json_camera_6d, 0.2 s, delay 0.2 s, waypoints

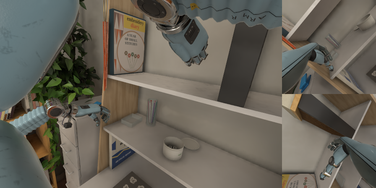R 111 -162 396, -30 -35 89, 83 36 43, 108, tips 16 23 126, 25 155 127, 7 155 127, -11 156 122, -28 156 103. L -219 153 727, 7 83 55, -76 40 -52, 26, tips 16 -68 127, 25 -110 127, 6 -110 128, -11 -111 123, -28 -114 106. Camera 478, 6 -95 -29
{"right": {"position": [0.111, -0.162, 0.396], "rotation": [0.473, -0.863, -0.178, 0.827, 0.365, 0.428], "gripper": 0.108, "thumb": [0.016, 0.023, 0.126], "index": [0.025, 0.155, 0.127], "middle": [0.007, 0.155, 0.127], "ring": [-0.011, 0.156, 0.122], "little": [-0.028, 0.156, 0.103]}, "left": {"position": [-0.219, 0.153, 0.727], "rotation": [0.652, 0.379, -0.657, -0.755, 0.402, -0.518], "gripper": 0.026, "thumb": [0.016, -0.068, 0.127], "index": [0.025, -0.110, 0.127], "middle": [0.006, -0.110, 0.128], "ring": [-0.011, -0.111, 0.123], "little": [-0.028, -0.114, 0.106]}}

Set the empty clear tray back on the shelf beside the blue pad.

{"right": {"position": [0.112, -0.162, 0.397], "rotation": [0.473, -0.863, -0.178, 0.827, 0.366, 0.427], "gripper": 0.108, "thumb": [0.016, 0.023, 0.126], "index": [0.025, 0.155, 0.127], "middle": [0.007, 0.155, 0.127], "ring": [-0.011, 0.156, 0.122], "little": [-0.028, 0.156, 0.103]}, "left": {"position": [-0.224, 0.154, 0.723], "rotation": [0.650, 0.377, -0.660, -0.757, 0.394, -0.521], "gripper": 0.026, "thumb": [0.016, -0.067, 0.126], "index": [0.025, -0.110, 0.127], "middle": [0.006, -0.110, 0.128], "ring": [-0.011, -0.111, 0.123], "little": [-0.028, -0.114, 0.106]}}
